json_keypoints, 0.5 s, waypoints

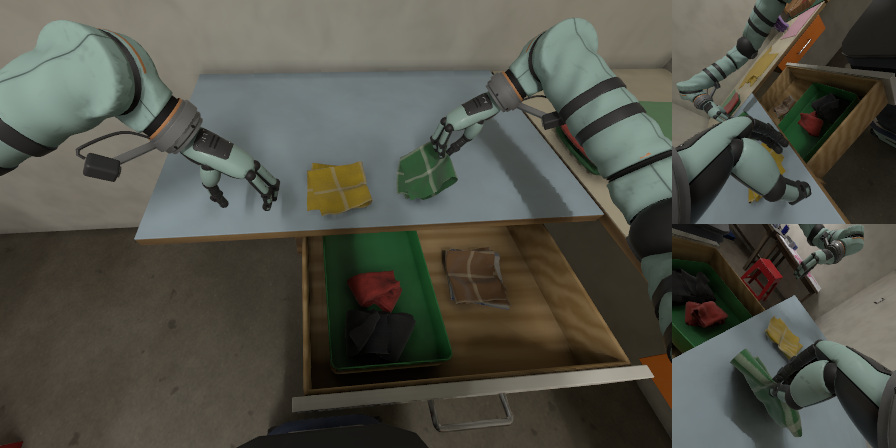R 631 -265 214, 7 4 -100, -1 100 4, 0, tips 14 34 104, 17 46 105, 4 43 104. L 498 97 249, 0 0 -100, 9 100 0, 51, tips 13 -8 104, 17 -71 105, 4 -71 105. Base. Head -5 38. Camera 228 -8 567, 57 -7 -82, -8 -100 2
{"right": {"points": [623.0, -270.0, 333.4, 631.6, -275.0, 213.4, 631.4, -255.0, 214.2], "thumb": [13.7, 34.0, 103.5], "index": [16.9, 46.1, 105.4], "middle": [4.1, 42.9, 103.7]}, "left": {"points": [498.3, 96.6, 369.2, 501.6, 132.0, 249.3, 495.0, 61.7, 249.1], "thumb": [12.9, -7.9, 104.3], "index": [17.2, -71.0, 105.0], "middle": [3.7, -71.0, 105.2]}, "base": [0.0, 0.0, 0.000], "head": [-0.087, 0.664]}

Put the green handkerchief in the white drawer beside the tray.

{"right": {"points": [598.8, -278.9, 382.1, 607.3, -287.4, 262.3, 607.2, -267.4, 262.5], "thumb": [17.7, 64.0, 86.5], "index": [16.4, 24.3, 94.2], "middle": [3.8, 35.1, 99.7]}, "left": {"points": [498.2, 96.5, 369.2, 501.6, 132.1, 249.3, 495.0, 61.6, 249.1], "thumb": [13.0, -7.1, 104.2], "index": [17.2, -71.0, 105.1], "middle": [3.7, -70.8, 105.1]}, "base": [-0.1, 0.0, 0.000]}
